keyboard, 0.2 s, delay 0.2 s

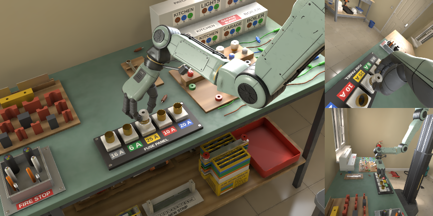R -117 884 849, 0 100 0, -82 0 -57, 26, tips 19 33 148, 31 78 150, 8 78 150, -13 52 68. Base. Camera 975, -4 71 70, 100 6 0

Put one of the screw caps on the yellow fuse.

> e15 x15
